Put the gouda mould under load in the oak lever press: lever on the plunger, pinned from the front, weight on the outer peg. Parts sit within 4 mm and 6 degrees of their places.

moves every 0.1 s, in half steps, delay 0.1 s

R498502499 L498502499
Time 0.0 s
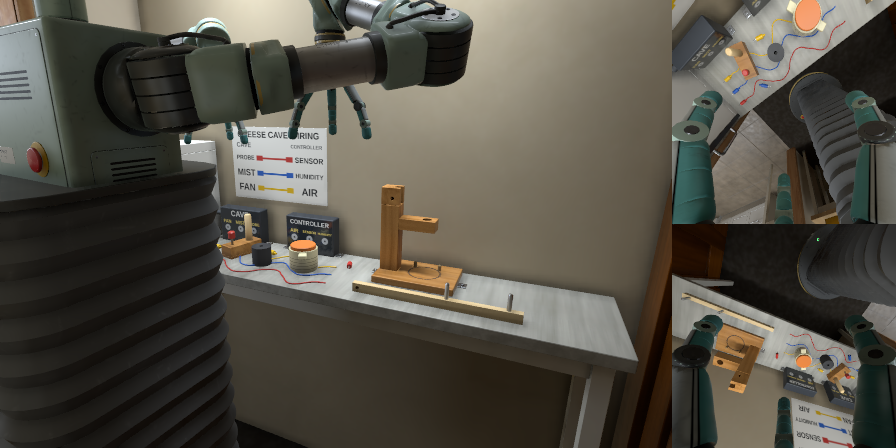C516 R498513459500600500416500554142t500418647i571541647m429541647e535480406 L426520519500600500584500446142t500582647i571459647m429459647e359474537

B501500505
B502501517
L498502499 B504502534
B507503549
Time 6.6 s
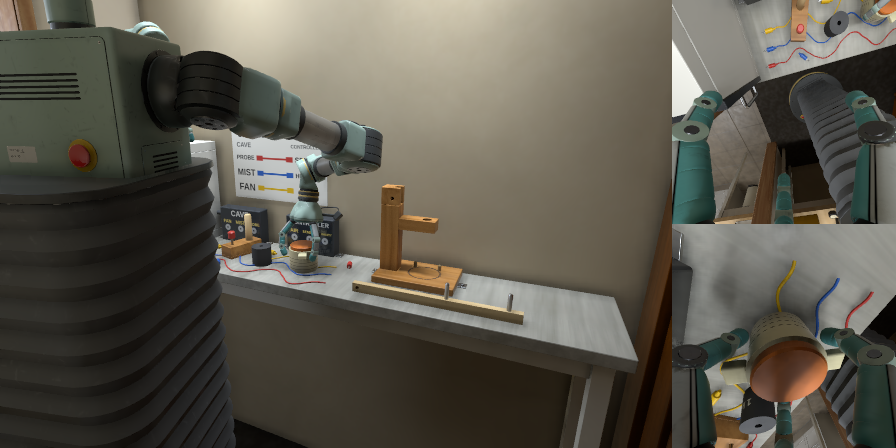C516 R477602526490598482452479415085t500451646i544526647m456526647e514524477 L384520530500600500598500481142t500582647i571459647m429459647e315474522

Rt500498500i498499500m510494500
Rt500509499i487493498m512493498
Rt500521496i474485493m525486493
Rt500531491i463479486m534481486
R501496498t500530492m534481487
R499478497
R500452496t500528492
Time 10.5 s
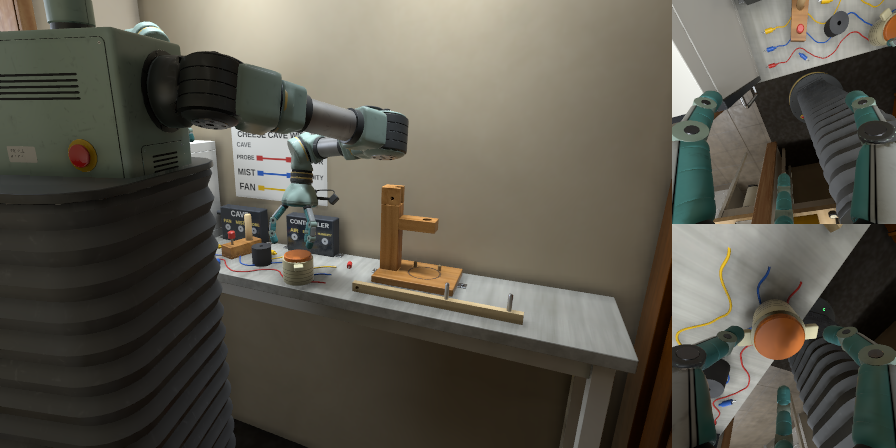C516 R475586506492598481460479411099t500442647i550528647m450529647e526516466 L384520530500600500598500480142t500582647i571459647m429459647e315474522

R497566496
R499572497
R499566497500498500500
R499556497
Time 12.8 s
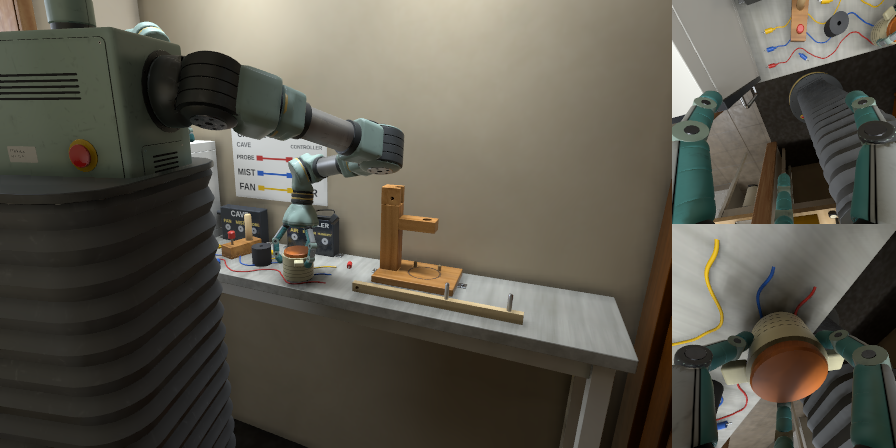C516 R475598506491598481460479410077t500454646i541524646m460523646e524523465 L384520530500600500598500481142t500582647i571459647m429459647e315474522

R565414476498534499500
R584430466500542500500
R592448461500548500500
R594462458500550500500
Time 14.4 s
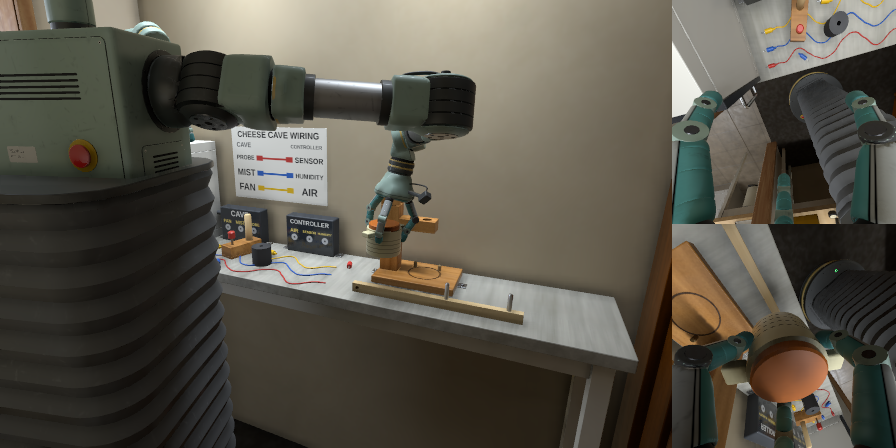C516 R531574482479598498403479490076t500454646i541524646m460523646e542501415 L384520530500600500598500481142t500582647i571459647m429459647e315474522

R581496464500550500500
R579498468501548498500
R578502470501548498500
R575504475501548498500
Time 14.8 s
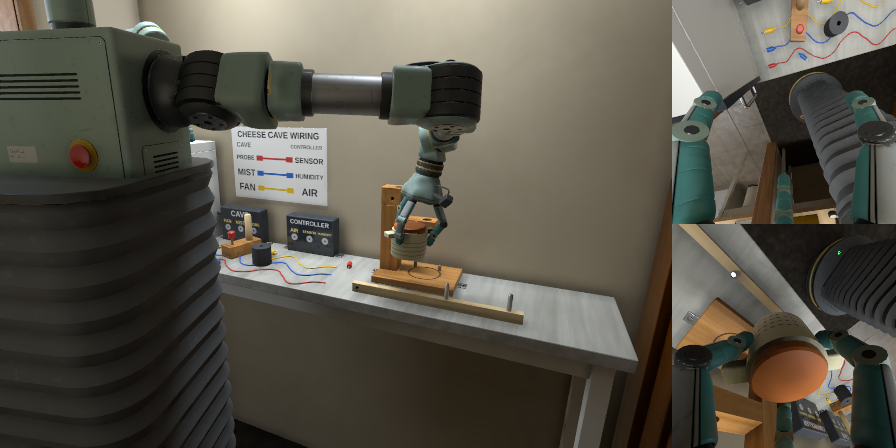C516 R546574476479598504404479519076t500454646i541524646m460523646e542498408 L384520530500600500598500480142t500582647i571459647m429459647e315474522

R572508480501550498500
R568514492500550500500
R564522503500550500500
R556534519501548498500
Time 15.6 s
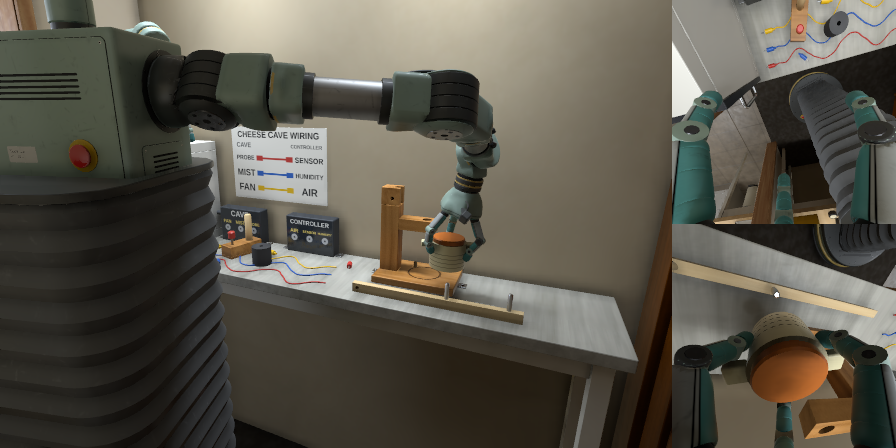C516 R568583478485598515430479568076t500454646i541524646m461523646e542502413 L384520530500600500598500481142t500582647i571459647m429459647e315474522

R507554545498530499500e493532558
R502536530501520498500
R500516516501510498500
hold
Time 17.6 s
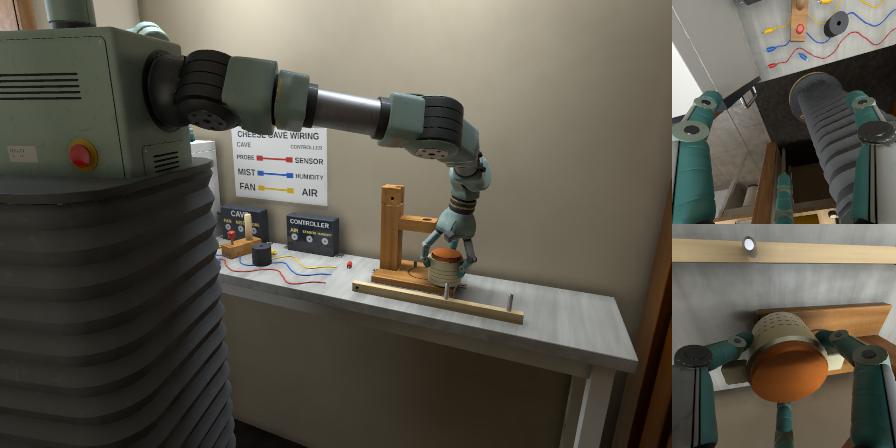C516 R570597489489598517446480582076t500454646i541524646m461523646e541510425 L384520530500600500598500481142t500582647i571459647m429459647e315474522

hold
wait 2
R498502499t500514498i481489496m518489496
Rt500499500i500500501m500500501
R498504499t500499500i501501500m499501500
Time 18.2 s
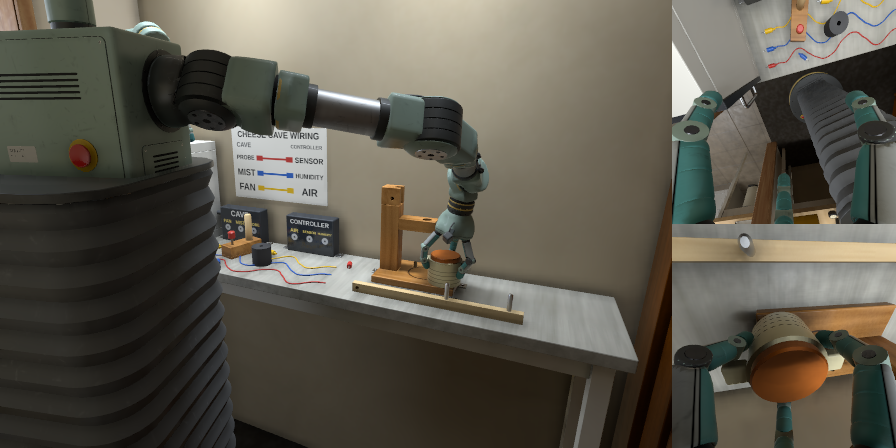C516 R570597489490598517446480582077t500454646i541524646m460523646e541511425 L384520530500600500598500481142t500582647i571459647m429459647e315474522

Rt500498500i502501500m498501500
Rt500497500i502501500m497502500
R498502499502500501500t500492500i506503500m493504500
R496498498507500504500t500490500i508505500m491505500
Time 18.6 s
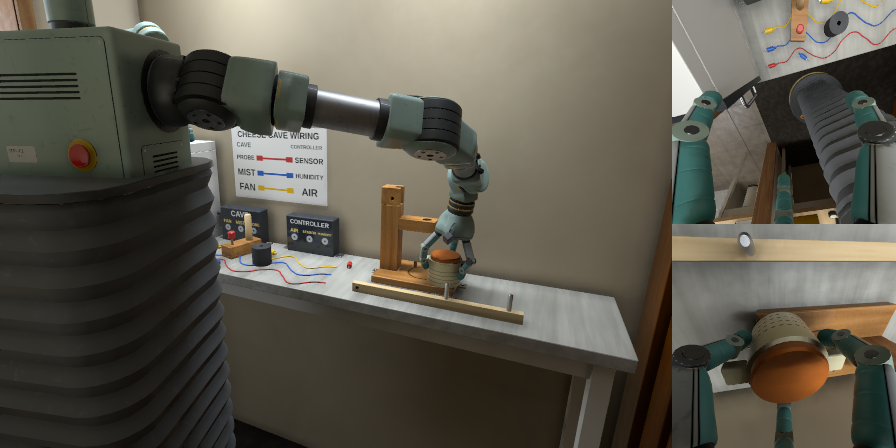C516 R570598489490598517447480582083t500451646i544525647m458525647e541511425 L384520530500600500598500481142t500582647i571459647m429459647e315474522

R496496500513500509500i506503500m493504500
R494494499522500514500t500497500i503502500
R492494502526500519500m499500500
R491490509529498518500
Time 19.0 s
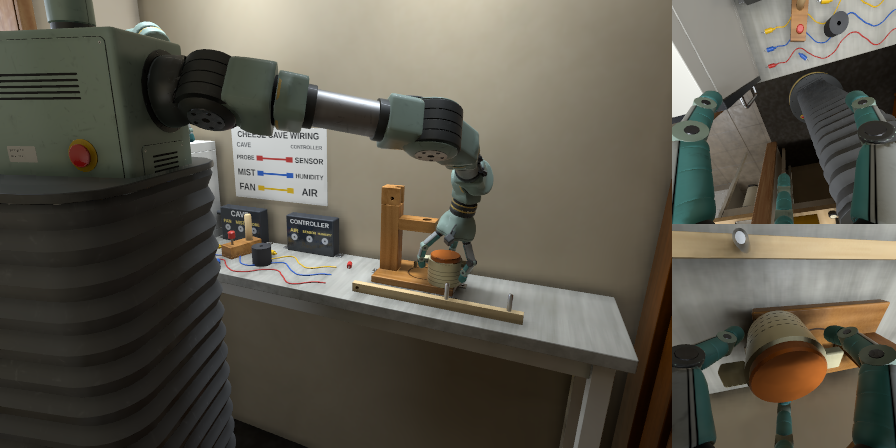C516 R569597489485596523448473581100t500442646i551529647m450529647e541511424 L384520530500600500598500481142t500582647i571459647m429459647e315474522

R487490516531498519500
R481486522531500519500
R479486525530500521500
R478486527530500521500
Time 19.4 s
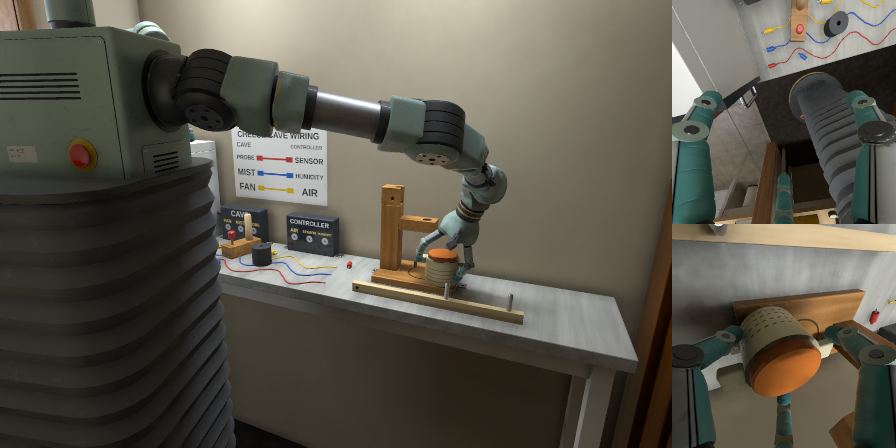C516 R567595492475589539451454574101t500441646i551529647m450529647e541512421 L384520530500600500598500480142t500582647i571459647m429459647e315474522

R478486527531500519500
R479486525527500517500
R480488523522500514500
R481492522515500510500
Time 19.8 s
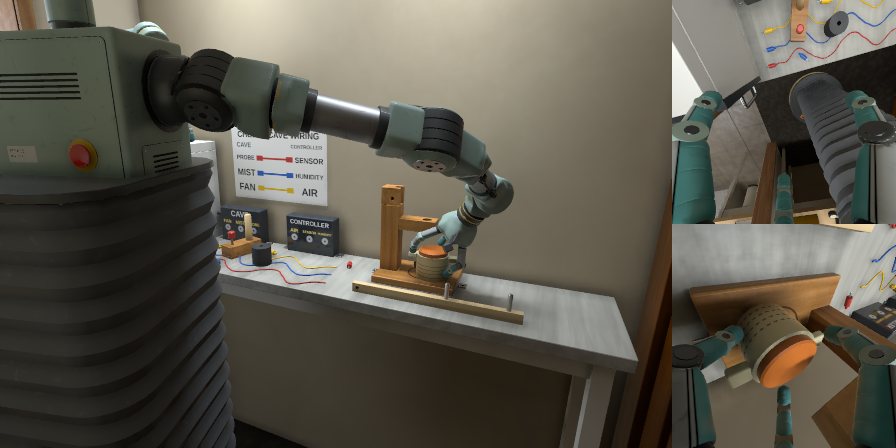C516 R564593497465577553457437564101t500441646i551529647m450529647e540515421 L384520530500600500598500481142t500582647i571459647m429459647e315474522

R482496520
Rt500502501
R494498503502500501500
R504496489
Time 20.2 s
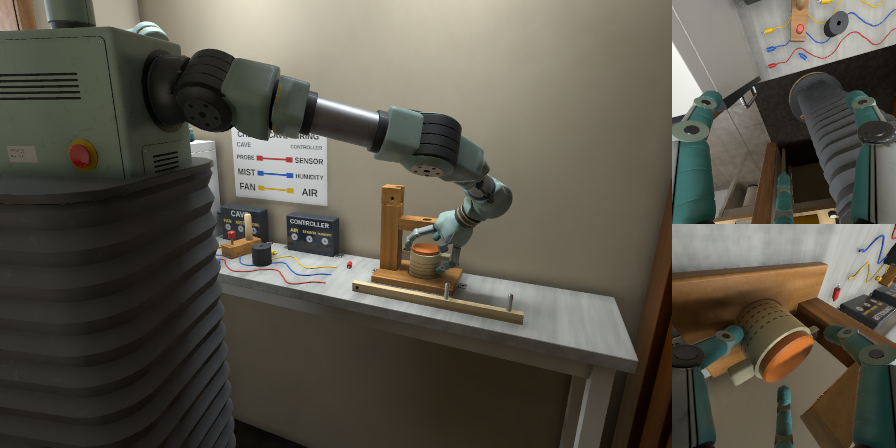C516 R561592501462572558460431560101t500441647i551529647m450529647e540517423 L384520530500600500598500481142t500582647i571459647m429459647e315474522

R514492474t500502500
R524488461
R529486455t500499500
R525488459
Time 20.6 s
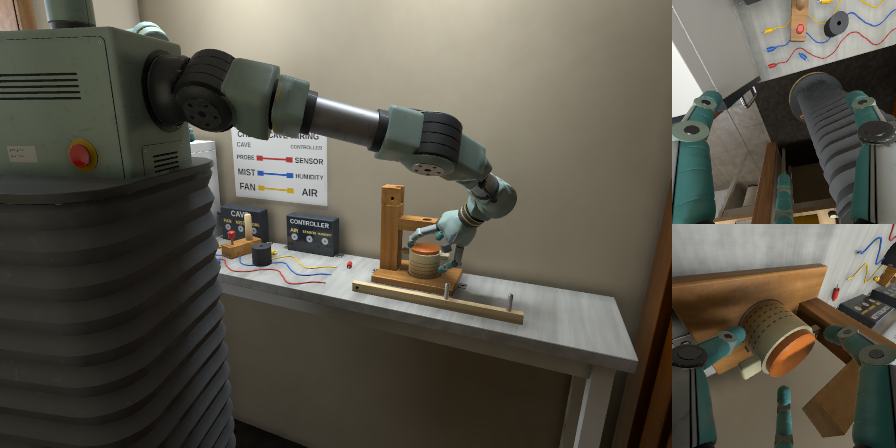C516 R564590498461572558461430560099t500443647i551529647m450529647e540516421 L384520530500600500598500481142t500582647i571459647m429459647e315474522

R520490468t500499500
hold
R503498490
hold
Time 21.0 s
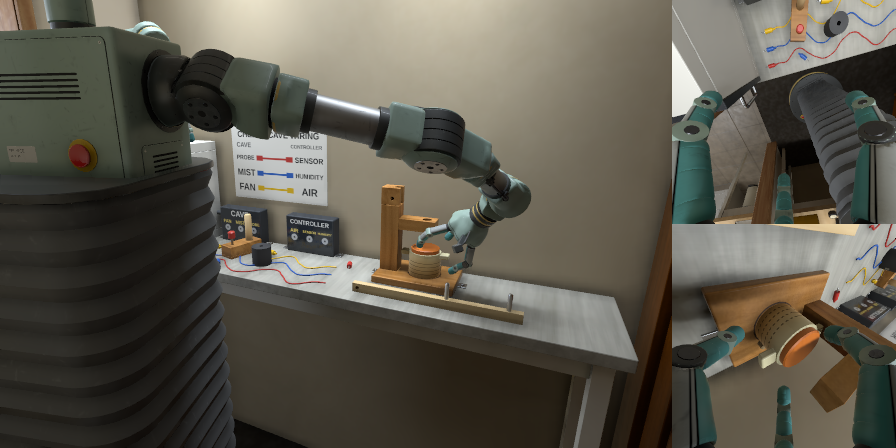C516 R567589492461572558461430560100t500442647i551529647m450529647e540515419 L384520530500600500598500480142t500582647i571459647m429459647e315474522

hold
hold
R491488475496494498500t500508500i494496500m507496500
R484476450490488497500t500511500i490494500m510495500
R468460421484480496500m510495500
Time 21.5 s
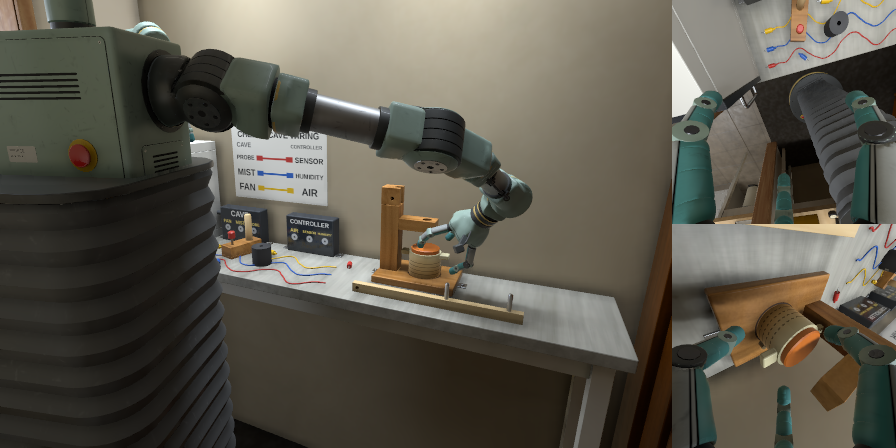C516 R567588492461572558460430560098t500444647i550529647m451528647e540515419 L384520530500600500598500481142t500582647i571459647m429459647e315474522

R447454409480472496500t500506500i490494500m510494500
R419456424478464495500t500507500i490494500m510494500
R393464450480462496500t500511500i489494500m510494500
R375478487482460495500t500512500i489494500m511494500
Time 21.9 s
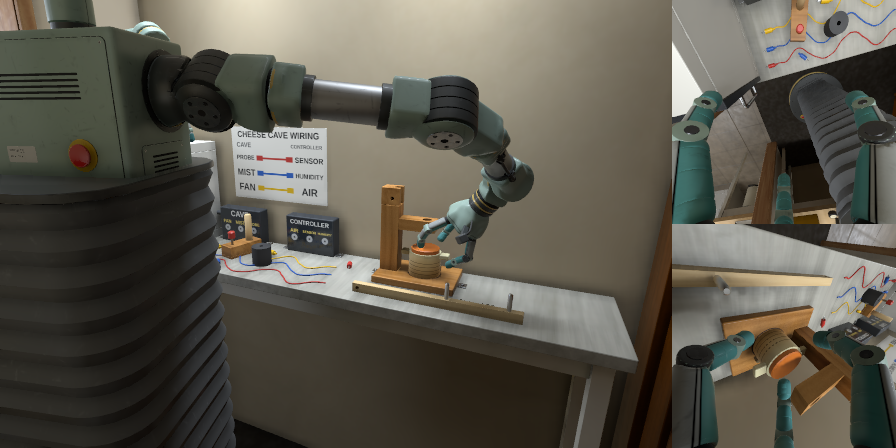C516 R560582478456578544450438560072t500455647i538521647m463521647e542502408 L384520530500600500598500480142t500582647i571459647m429459647e315474522

R369486515487462495500t500513499i489494499m511494499
R370494538491464495500t500504499i496498499m504498499
R372498551494468494500t500513496i485492495m514492495
R374500559497472494500t500505500i496498500m503498500
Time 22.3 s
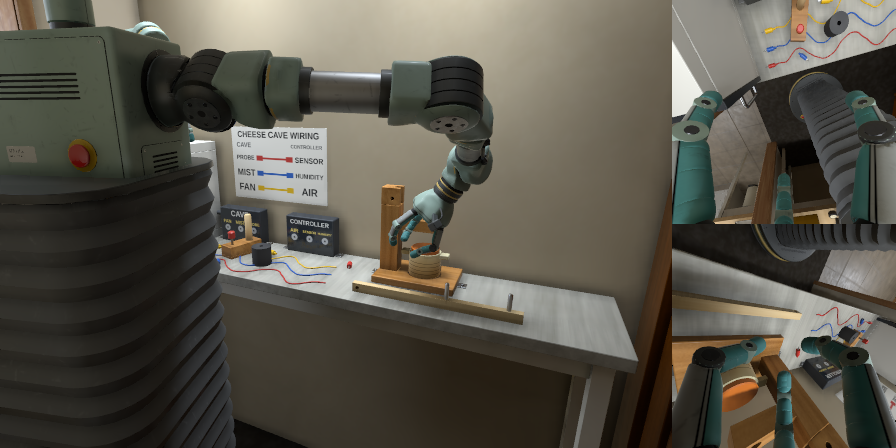C516 R538579478451583526435445553045t500469647i526515646m474515646e542498405 L384520530500600500598500481142t500582647i571459647m429459647e315474522

R376500564497474494500t500503501
R380498569499474493500t500501500i498499500m502499500
R382498574499476493500t500511496i486492494m514491494
R384498578500478491500t500500501i501501501m499501501e490550593
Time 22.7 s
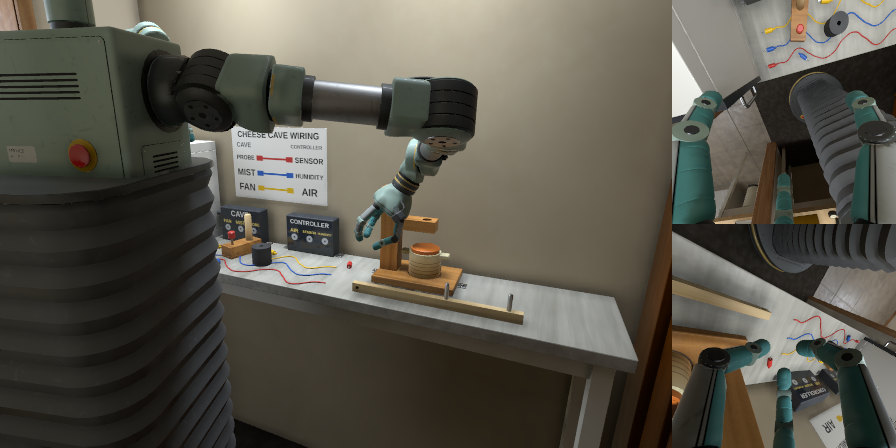C516 R518579489451586516425449542034t500474646i521512646m479512646e542505413 L384520530500600500598500481142t500582647i571459647m429459647e315474522

R385496581500478488500t500497502
R389494583500478487500
R389494583500480487500
R390494585501482485500
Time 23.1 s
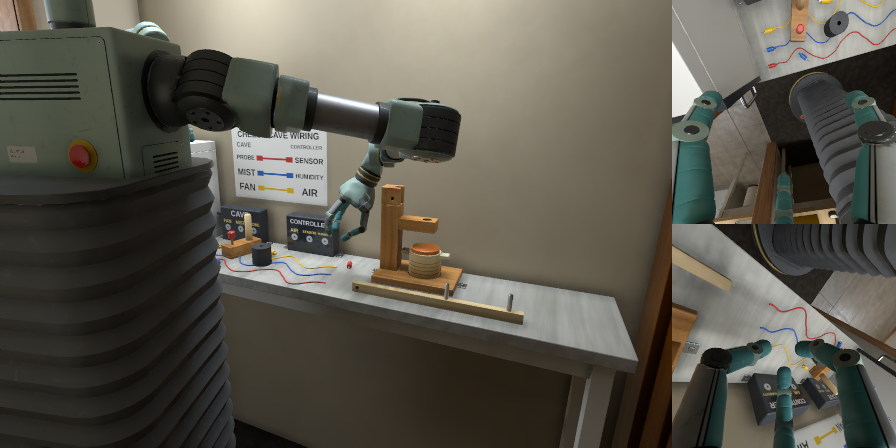C516 R499578503454588509417454532033t500474647i520512646m479512646e540513430 L384520530500600500598500480142t500582647i571459647m429459647e315474522

R391494586501482485500i501500500m499500500
R393492587502482483500
R393492587502482483500
R391490586502482480500
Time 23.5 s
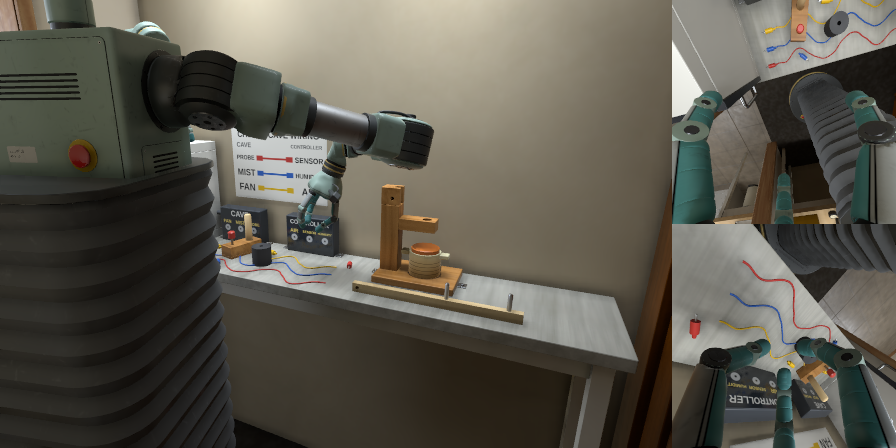C516 R481577518461592505410461522036t500474647i522513647m478513647e533519451 L384520530500600500598500481142t500582647i571459647m429459647e315474522

R391490586503482479500
R391490586503482479500
R391492586504484477500
R391494586502484476500
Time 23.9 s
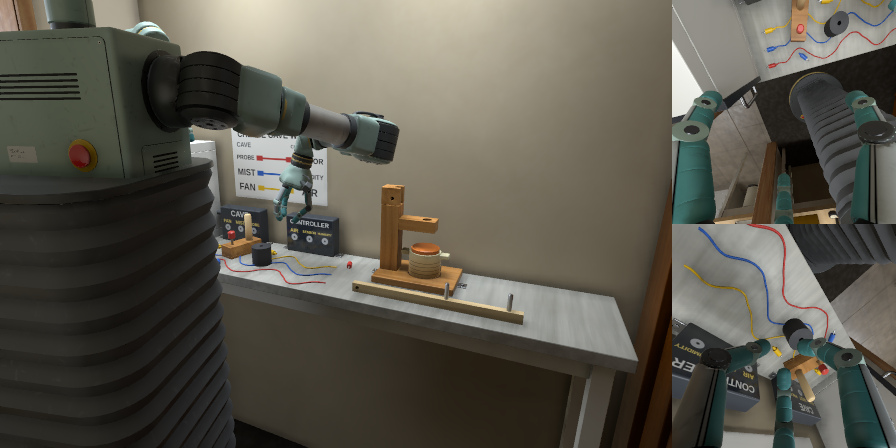C516 R463576533472596502405472512036t500474647i522513647m477513647e519519474 L384520530500600500598500481142t500582647i571459647m429459647e315474522

R393498587502484476500
R395502588502484476500
R399506589502484476500
R410510581504486477500
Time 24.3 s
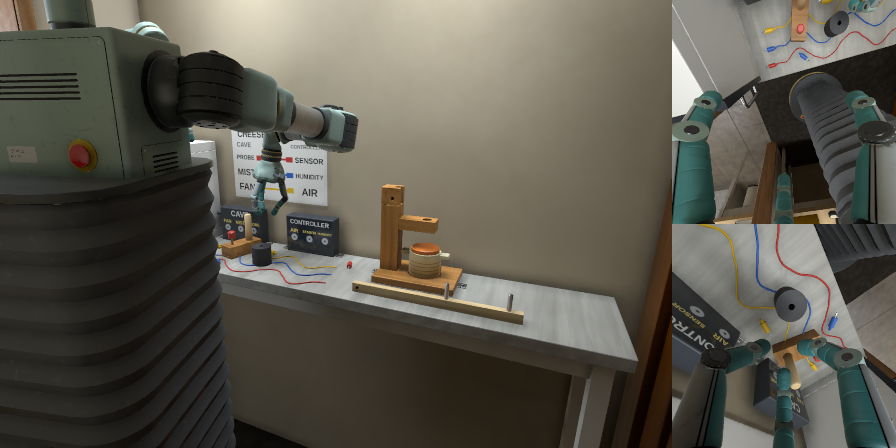C516 R445575549485599500401485502036t500474647i522513647m477513647e498515494 L384520530500600500598500481142t500582647i571459647m429459647e315474522

R424512572502488480500
R445514554503492486500
R462512536503494490500
R481508517
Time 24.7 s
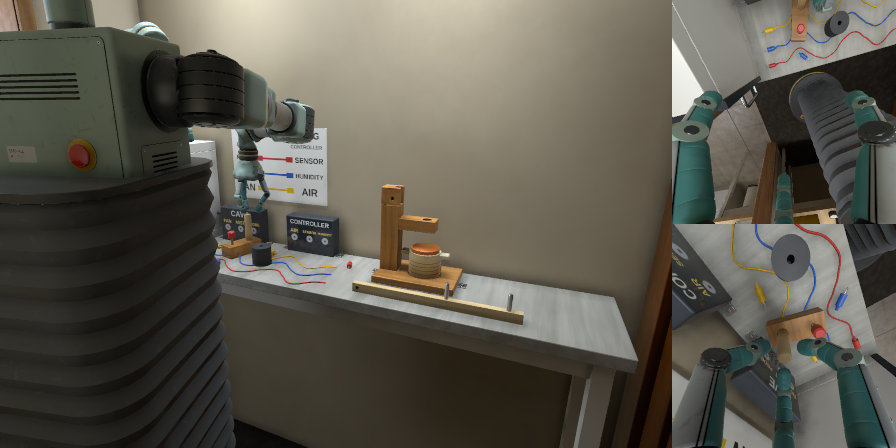C516 R432577562497600499400497495036t500474647i522513647m477513647e473511505 L383520530500600500598500481142t500582647i571459647m429459647e315474522

hold
R500500500501500498500
hold
hold
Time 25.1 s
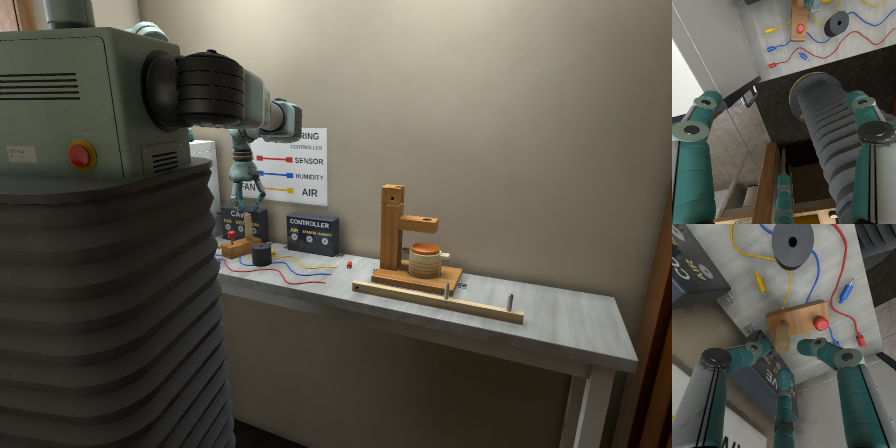C516 R430578565500600500400500493036t500474647i522513647m477513647e468511506 L383520530500600500598500480142t500582647i571459647m429459647e315474522

hold
R500522496
R502542496
R503554495
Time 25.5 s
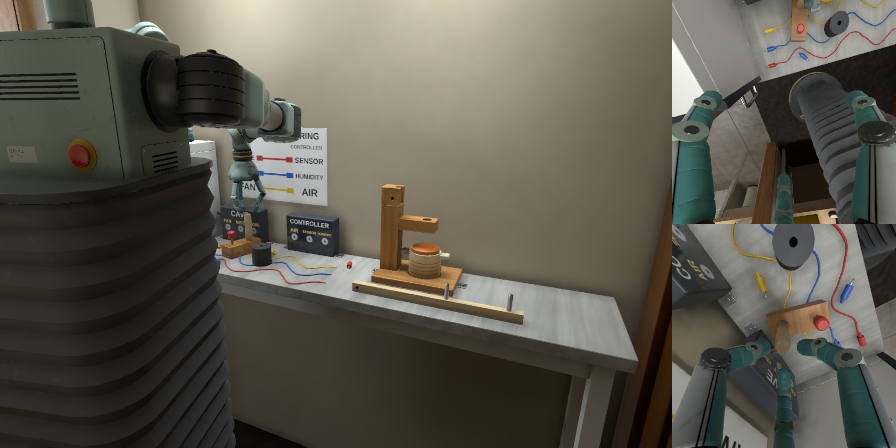C516 R430578565500600500400500493036t500474647i522513647m477513647e467511506 L383520530500600500598500481142t500582647i571459647m429459647e315474522

R503548495
R502532496
hold
hold
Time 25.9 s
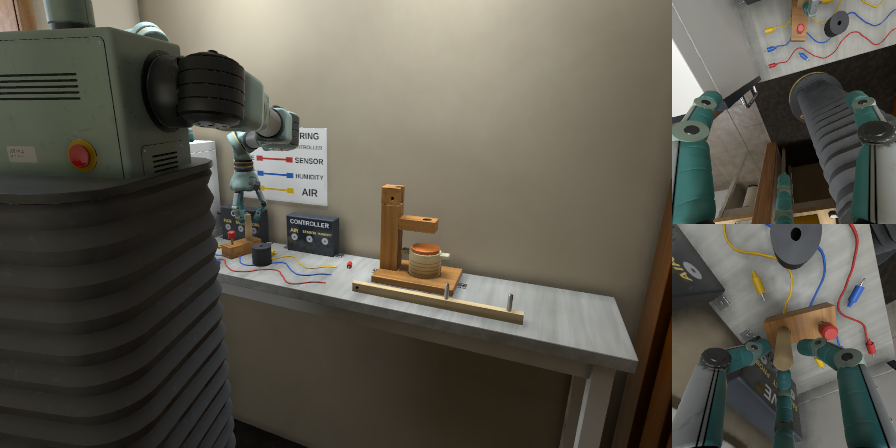C516 R430586565500600500400500493036t500474647i522513647m477513647e466516505 L383520530500600500598500481142t500582647i571459647m429459647e315474522

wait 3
R502502496
R505502496
hold
hold
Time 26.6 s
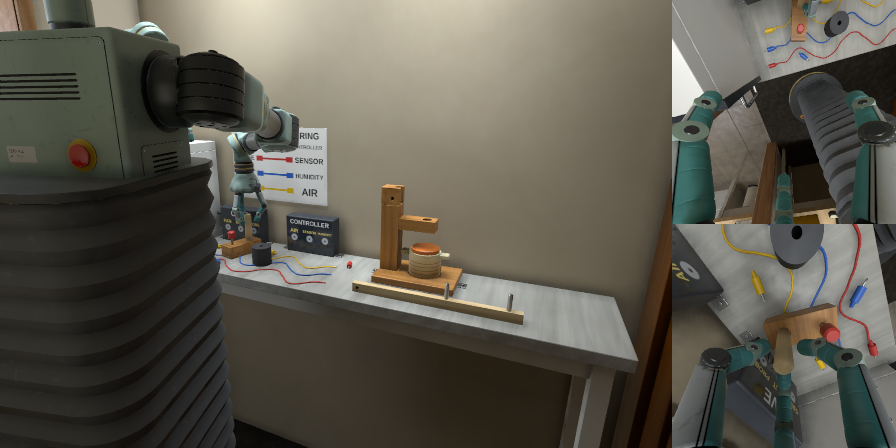C516 R430587565500600500400500493036t500474647i522513647m477513647e466516505 L383520530500600500598500481142t500582647i571459647m429459647e315474522

R502500496
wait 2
Rt500506500i495497500m505497500
hold
Rt500506500
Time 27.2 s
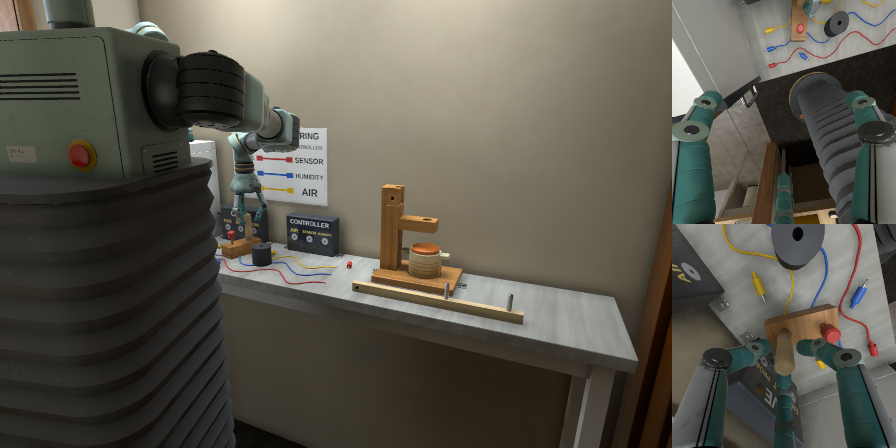C516 R430587565500600500400500493032t500476647i520512647m479512647e466516505 L383520530500600500598500481142t500582647i571459647m429459647e315474522

Rt500506500i495497500m505497500
Rt500506500i495497500m505497500
Rt500506500i495497500m505497500
Rt500502499i497498499m502499499
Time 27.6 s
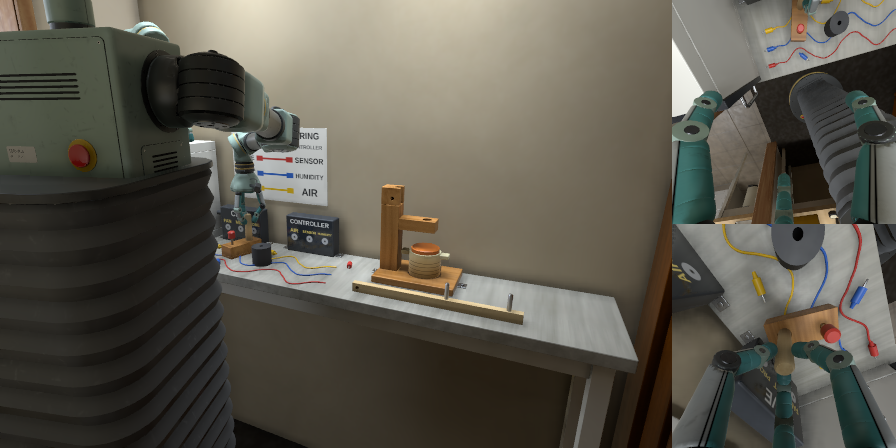C516 R430587565500600500400500493020t500483647i516509647m484509647e466516505 L383520530500600500598500481142t500582647i571459647m429459647e315474522

Rt500508496i490494494m510494494
Rt500514492i483490489m517490489
Rt500517491i479488487m521488487
R500492496i480489488
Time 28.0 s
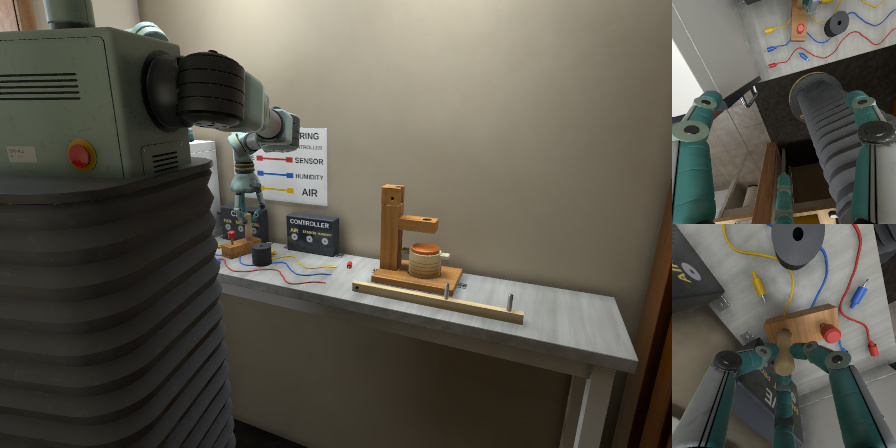C516 R430587565500600500400500493016t500485646i514508646m485508646e466516505 L383520530500600500598500481142t500582647i571459647m429459647e315474522

R499468497
R499442497
R501424494499500502500
R510414485
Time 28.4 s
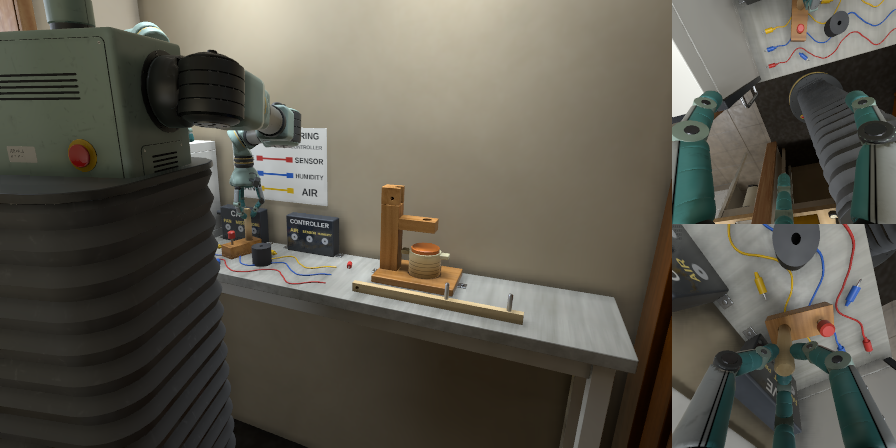C516 R430581565500600500400500493016t500485646i514508646m486508646e467514506 L383520530500600500598500481142t500582647i571459647m429459647e315474522

R527402471500498500500
R547396455498496499500
R569402440
R588416430496496498500
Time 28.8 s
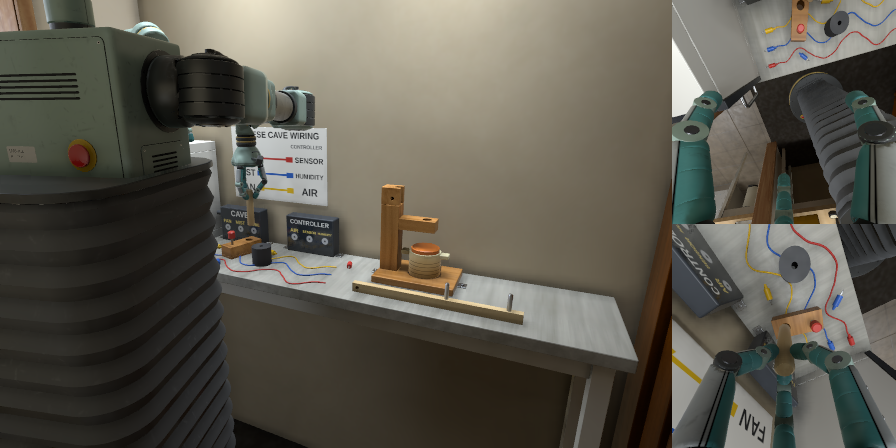C516 R435564560500600500400500492016t500485646i514508646m486508646e476504505 L383520530500600500598500481142t500582647i571459647m429459647e315474522

R600432425496496498500
R607444424496496498500
R613454423496496500500
R615460424496496500500
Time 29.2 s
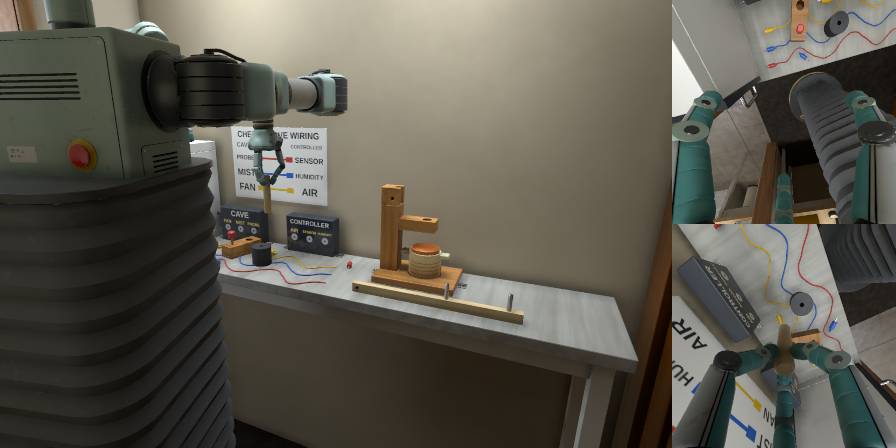C516 R452552548501600499401501490016t500485646i514508646m486508646e495495497 L384520530500600500598500481142t500582647i571459647m429459647e315474522

R617464423
R617470423496496500500
R617472423
R617474423
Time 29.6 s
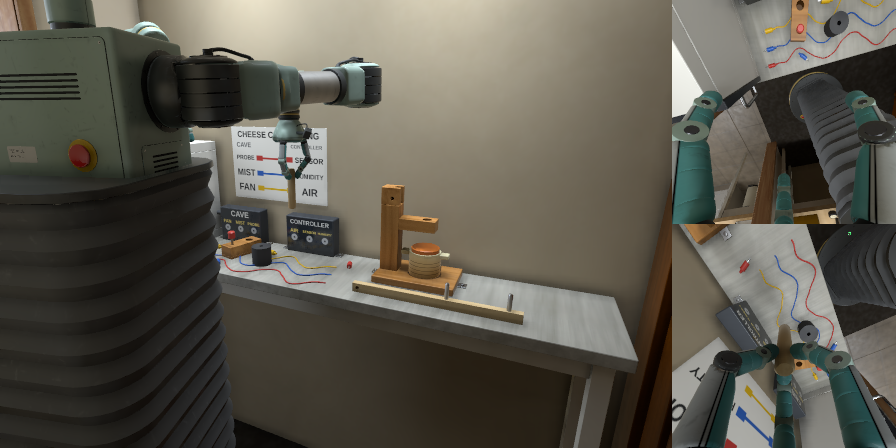C516 R472546535501600497401501488016t500485646i514508646m486508646e514490484 L384520530500600500598500481142t500582647i571459647m429459647e315474522

R616476422497498501500
R617480420
R617482420
R617484420497500501500
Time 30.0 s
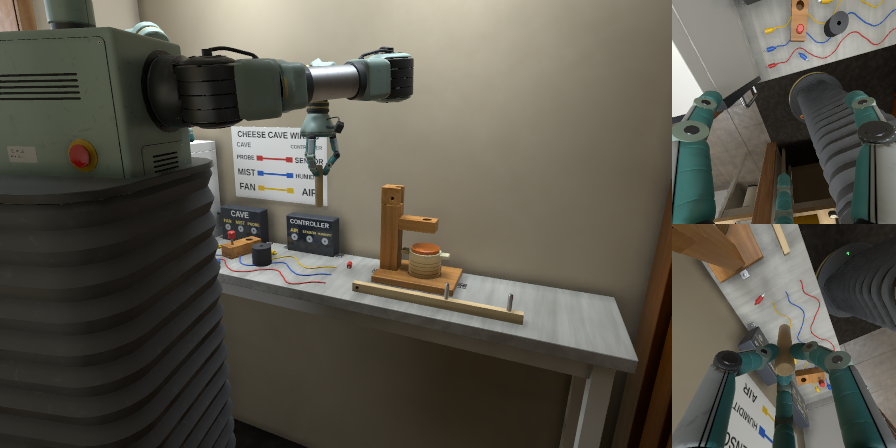C516 R492542522501600496401500487016t500485646i514508646m486508646e528487467 L384520530500600500598500481142t500582647i571459647m429459647e315474522

R617486423497500501500
R617490423
R621492425497500501500
R623494428499500502500
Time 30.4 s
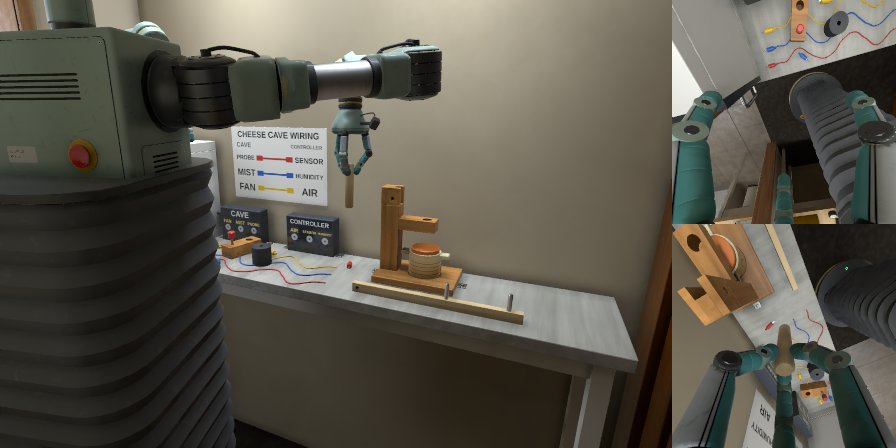C516 R512540508500600495401499487016t500485646i514508646m486508646e537486448 L384520530500600500598500481142t500582647i571459647m429459647e315474522

R626498437
R628502449502500501500
R631506469503500499500
R630510491505500498500
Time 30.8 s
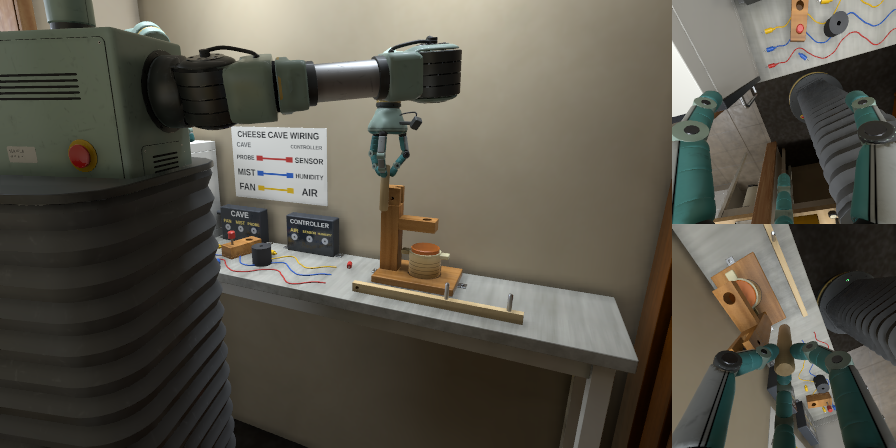C516 R534539498498600495401497487016t500485646i514508646m486508646e541488432 L384520530500600500598500481142t500582647i571459647m429459647e315474522

R622514514505500498500
R605516528505500498500
R579514534506500497500
R552512526
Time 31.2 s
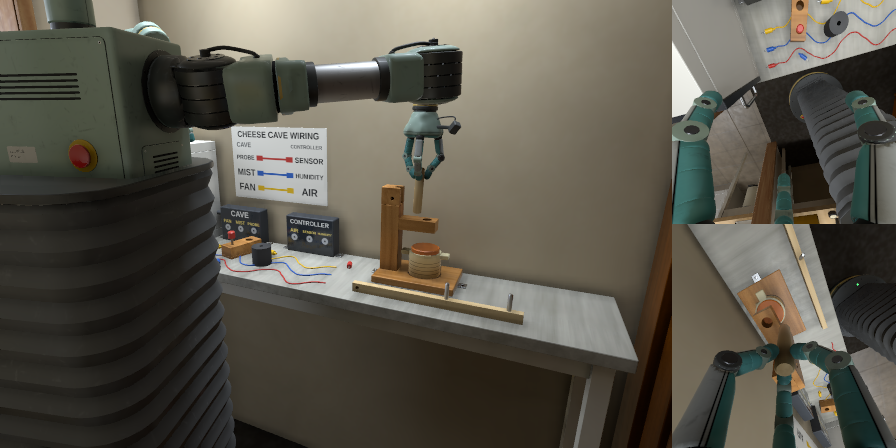C516 R555542500498600498401498487016t500485646i514508646m486508646e541488432 L384520530500600500598500481142t500582647i571459647m429459647e315474522

R525506516
hold
hold
hold
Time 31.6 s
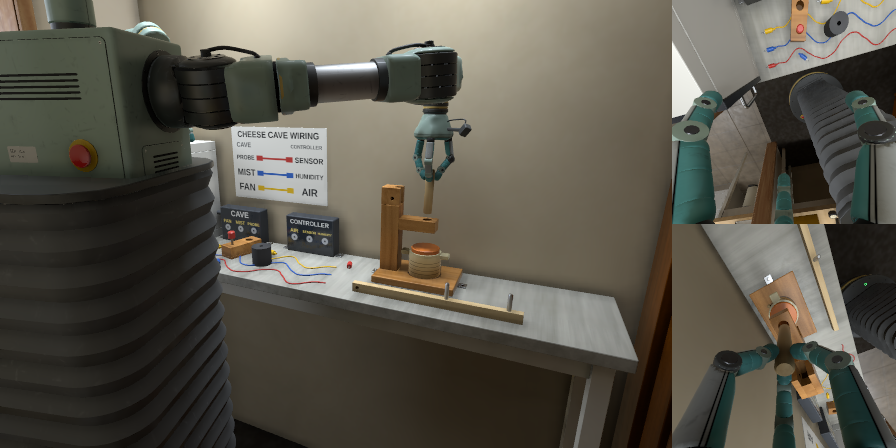C516 R560543503499600500401499487016t500485646i514508646m486508646e540488436 L384520530500600500598500480142t500582647i571459647m429459647e315474522

hold
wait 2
R495500497
R494500499
R494500499
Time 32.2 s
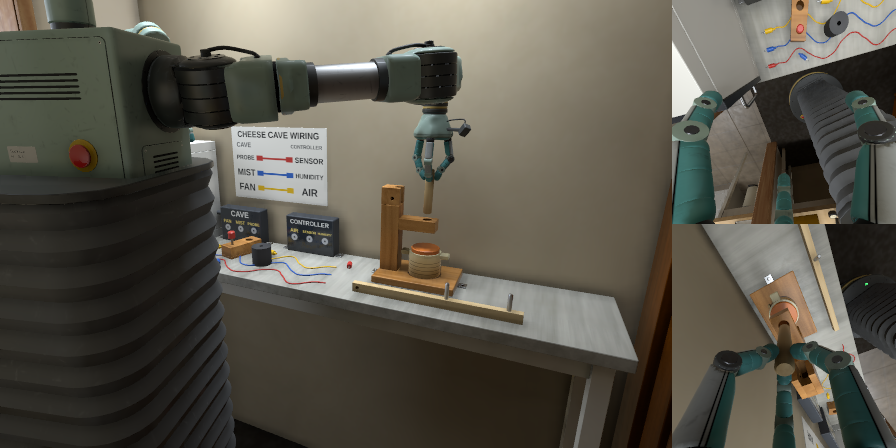C516 R560543503499600500401499487016t500485646i514508646m486508646e540488436 L384520530500600500598500481142t500582647i571459647m429459647e315474522

hold
hold
hold
R496512498501500498500
R498522499
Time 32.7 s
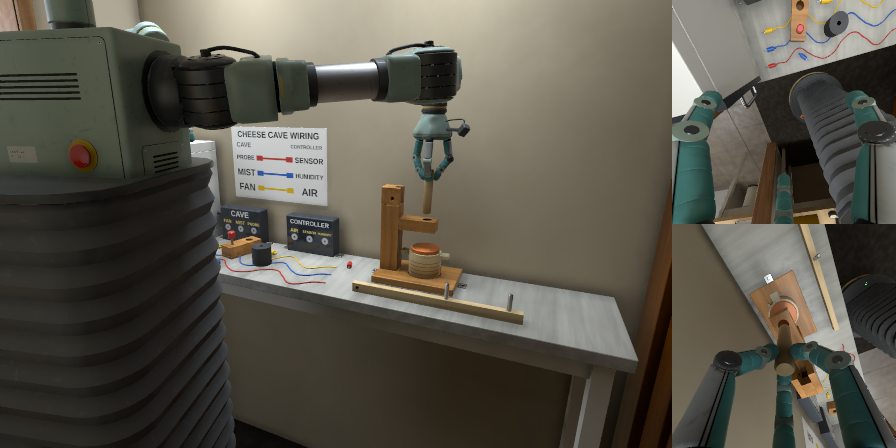C516 R560543504499600500401499487016t500485646i514508646m486508646e540489436 L384520530500600500598500481142t500582647i571459647m429459647e315474522

R499528497499500497500
R499530497
R496538498
R496548498501500498500
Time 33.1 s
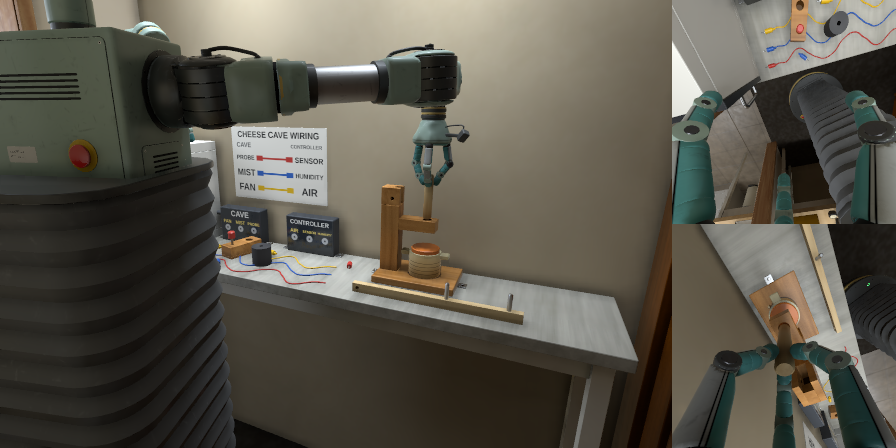C516 R560547503500600500401500487016t500485646i514508646m486508646e540490436 L384520530500600500598500480142t500582647i571459647m429459647e315474522

R496558498t500515492i481488487m519488488
R497564496501500498500
R496564498
R498558499499500497500
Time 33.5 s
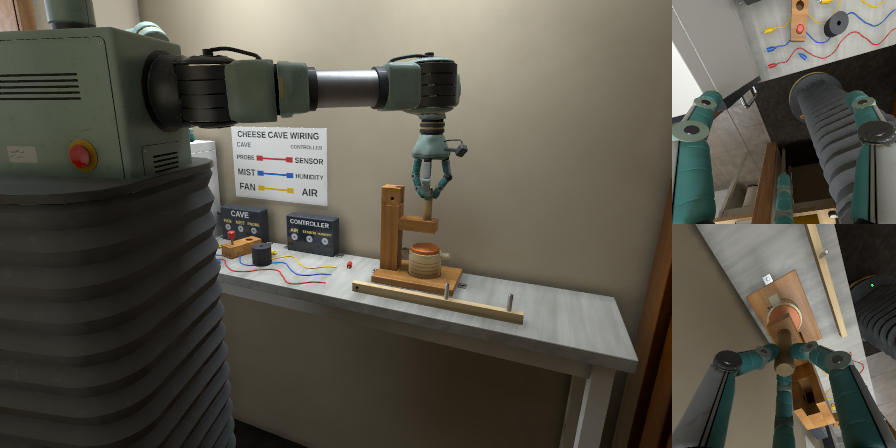C516 R560556504501600500401501487016t500485646i514508646m486508646e541494436 L384520530500600500598500481142t500582647i571459647m429459647e315474522

R496546498
R496534498
hold
hold
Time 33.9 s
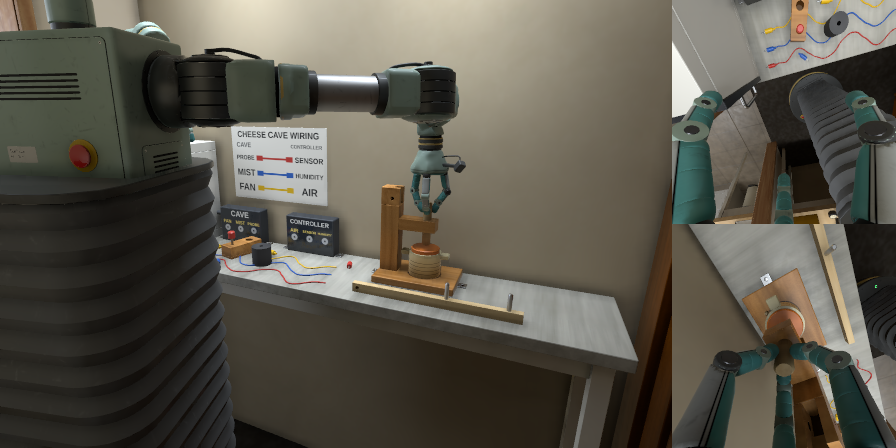C516 R560565504502600499401502487016t500485646i514508646m485508646e540497436 L384520530500600500598500481142t500582647i571459647m429459647e315474522

hold
hold
R499502497t500508496i490494495m510494495
Rt500501500i499500500m501500500
Rt500499500i501501500m499501500
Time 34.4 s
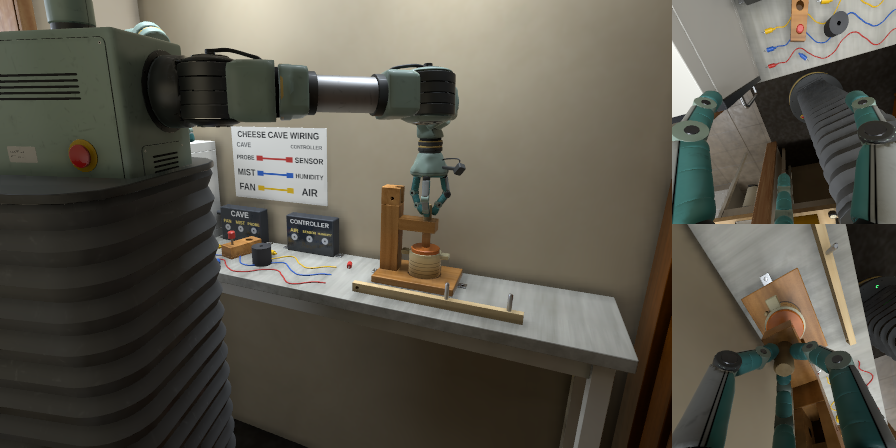C516 R560565504502600499401502487017t500484646i514508646m485508646e540497436 L384520530500600500598500481142t500582647i571459647m429459647e315474522

R496504498t500497500i502501500m498501500
Rt500496499i503501499m497501499
R496498498t500491500i507504500m493504500
R496476498t500484500i514508500m486508500
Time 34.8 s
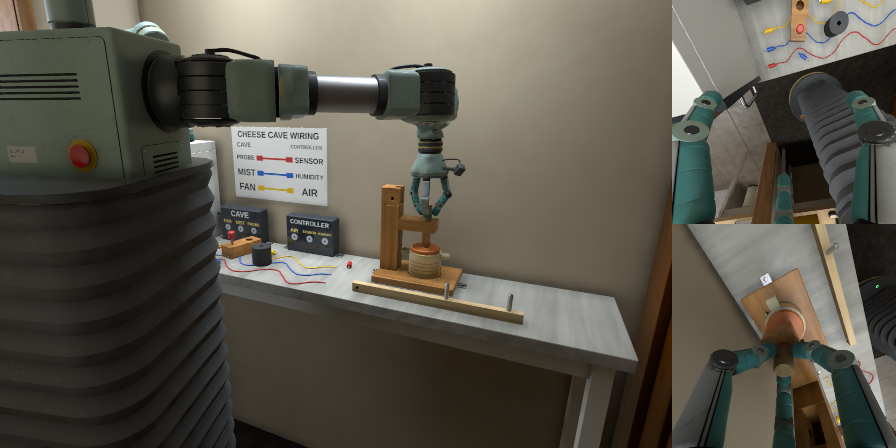C516 R560566503502600499401502487023t500481646i517510646m483510646e540497436 L384520530500600500598500481142t500582647i571459647m429459647e315474522

R497450496t500478500i520511500m480511500
R498432492502498501500t500482500i516510500m484509500
R499426486501494503500m490506500
R502436467501486503500
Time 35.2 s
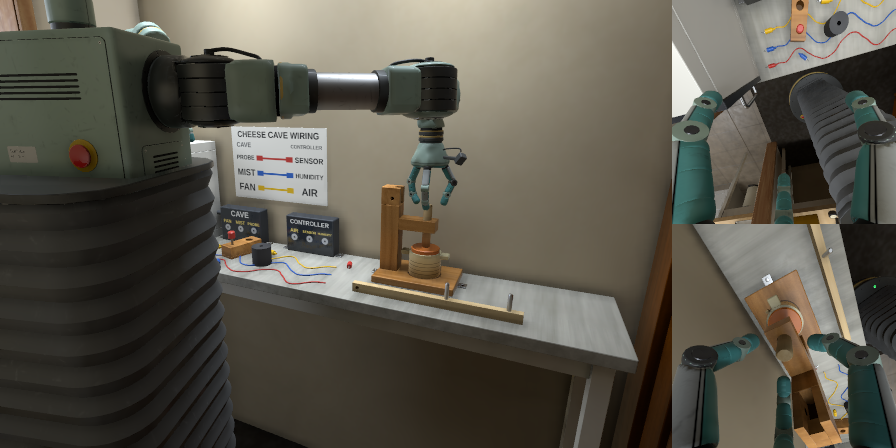C516 R560558503502600500401502486066t500458647i535520646m464520646e541495435 L384520530500600500598500481142t500582647i571459647m429459647e315474522

R505454448501476503500i502501500
R504488429502466501500
R502520421502460501500
R497550421502456501500
